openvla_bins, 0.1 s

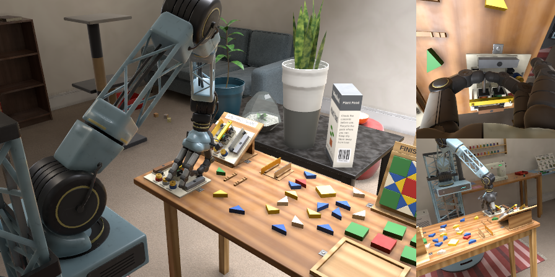R -42 132 1448, -9 94 32, -69 17 -70, 0, tips 0 -14 158, 30 101 173, 0 9 160, -30 110 169. Base. Camera 754, -2 -91 -41

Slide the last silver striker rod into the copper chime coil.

124 126 132 128 128 128 1 128 128 128 128 128 128 128 128 128 128 128 128 128 128 128
